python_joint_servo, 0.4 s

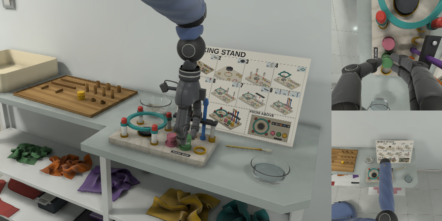R joints 106 58 -125 93 -69 7 99, 760 -541 68, 1 0 -100, 91 42 1, 20, tips 0 -23 176, 15 18 178, -15 21 178. Torso joints 743. Base. Camera 133 -1138 518, 62 68 -40, 75 -66 3
arm.servo_j([1.857, 1.017, -2.178, 1.622, -1.196, 0.121, 1.719])
arm.gripper.move(0.020)
arm.move_thumb(0.000, -0.023, 0.176)
arm.move_index(0.015, 0.018, 0.178)
arm.move_middle(-0.015, 0.021, 0.178)
torso.move(0.743)
base.move(0.000, 0.000, 0.000)

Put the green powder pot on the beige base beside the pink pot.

arm.servo_j([1.839, 1.016, -2.176, 1.618, -1.183, 0.113, 1.718])
arm.gripper.move(0.005)
arm.move_thumb(0.000, -0.012, 0.173)
arm.move_index(0.015, 0.010, 0.175)
arm.move_middle(-0.015, 0.012, 0.175)
